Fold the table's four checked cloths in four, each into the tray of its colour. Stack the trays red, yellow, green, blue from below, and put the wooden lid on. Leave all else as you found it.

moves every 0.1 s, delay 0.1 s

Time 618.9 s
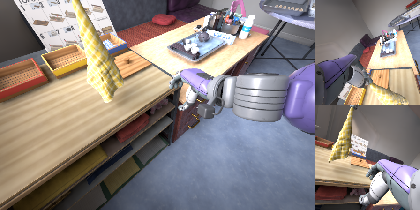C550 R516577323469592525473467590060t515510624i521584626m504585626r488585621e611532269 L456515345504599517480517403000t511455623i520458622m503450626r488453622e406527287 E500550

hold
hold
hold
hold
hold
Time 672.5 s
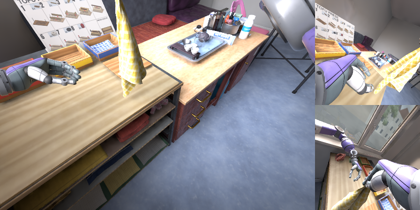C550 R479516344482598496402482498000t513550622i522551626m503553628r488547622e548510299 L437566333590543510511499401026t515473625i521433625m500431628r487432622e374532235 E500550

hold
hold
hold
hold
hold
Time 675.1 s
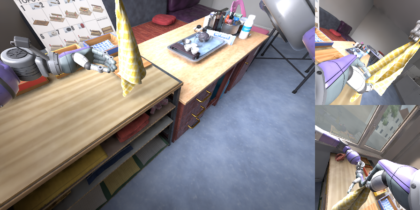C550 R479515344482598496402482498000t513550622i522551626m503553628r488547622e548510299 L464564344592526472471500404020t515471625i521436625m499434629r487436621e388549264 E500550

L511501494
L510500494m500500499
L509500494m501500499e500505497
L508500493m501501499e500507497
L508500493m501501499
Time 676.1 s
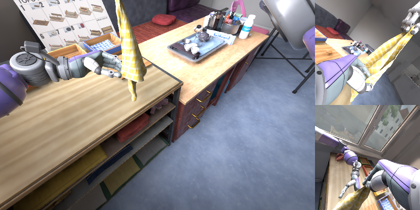C550 R479515344482598496402482498000t513550622i522551626m503553628r488547622e548510299 L472564338592526471470500405020t515471625i521436625m502436626r487436621e388552262 E500550

Lm502500499
hold
hold
hold
hold
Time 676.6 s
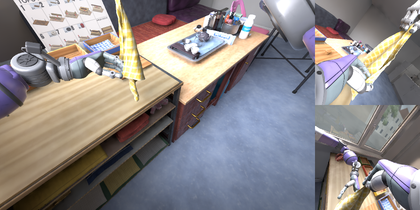C550 R479515344482598496402482498000t513550622i522551626m503553628r488547622e548510299 L473564337592526471470500405020t515471625i521436625m504436625r487436621e388552262 E500550

hold
hold
hold
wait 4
L501500499t500497500i500501500r500504500
L503500499t501492498i500504499m500502499r500506500
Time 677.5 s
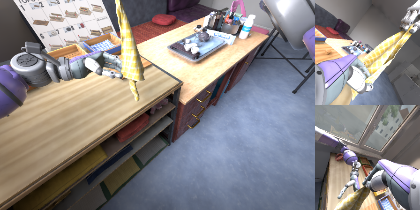C550 R479515344482598496402482498000t513550622i522551626m503553628r488547622e548510299 L473564337592526471470500405020t515471625i521436625m504436625r487436621e388552262 E500550

L505501498t500497499i500502500m500501500r500504500
L506501497t501492498i500505499m500503500r500504500
L507502496t500501500i500499500m500499500r500499500
L506502496t500496499i500502499m500501499r500501500
L505501497t499505501i500498500m500500501r500496500
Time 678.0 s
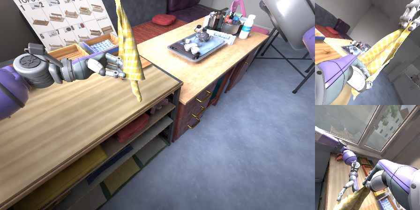C550 R479515344482598496402482498000t513550622i522551626m503553628r488547622e548510299 L476564336592526471470500405009t516463623i521440625m504438625r487441622e388553262 E500550

L504501499i500499501m500501501
hold
L501500500
hold
hold
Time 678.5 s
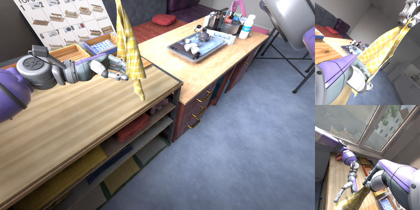C550 R479515344482598496402482498000t513550622i522551626m503553628r488547622e548510299 L478565335592526471470500405014t515468624i521438626m504438626r487438622e388553262 E500550

hold
hold
hold
hold
hold
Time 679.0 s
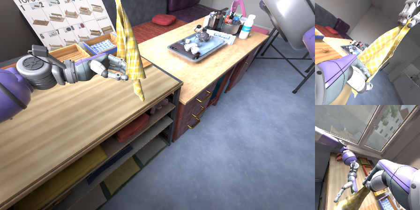C550 R479515344482598496402482498000t513550622i522551626m503553628r488547622e548510299 L478565335592526471470500405014t515468624i521438626m504438626r487437622e388553262 E500550

Lm500499500
L500497500t500502501i500499500m500498500r500499500
L501495500
L501493499t500501500
L502492499
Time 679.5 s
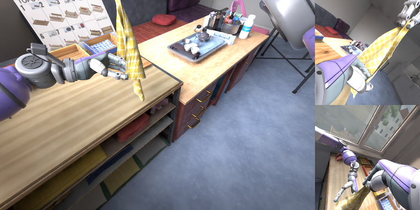C550 R479515344482598496402482498000t513550622i522551626m503553628r488547622e548510299 L478563335592526471470500405018t515470625i521437626m504437626r487437622e388552262 E500550

L502494499
L503497499
L504501498
L505504497
L503506498
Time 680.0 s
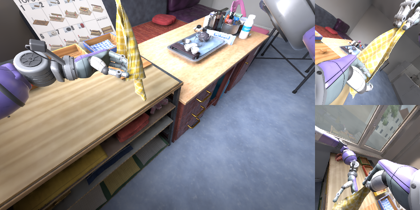C550 R479515344482598496402482498000t513550622i522551626m503553628r488547622e548510299 L479562334592526471470500405017t515469624i521437626m504436626r487437622e387551262 E500550

L501507499
L500506500
L500505500
hold
hold
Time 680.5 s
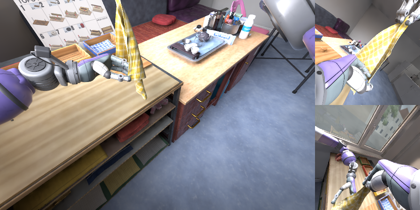C550 R479515344482598496402482498000t513550622i522551626m503553628r488547622e548510299 L480565334592526471470500405017t515469624i521437626m504436626r487437622e388553262 E500550

hold
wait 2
Li500502500m500501500r500501500
Lt500495500i500506500m500506500r500505500
hold
Li500507499m500506499r500505500
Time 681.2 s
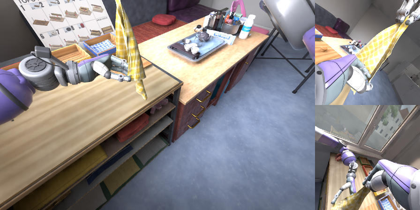C550 R479515344482598496402482498000t513550622i522551626m503553628r488547622e548510299 L480565334592526471470500405012t515468624i521440626m504439626r487439622e388553262 E500550

Lt500496500i500507499m500506499r500505500
Lt500496500i500506500m500506500r500505500
Lt500496500r500505500
Lt500496500i500505499m500505500r500506500
Lt500495500i500505499m500506500r500505500
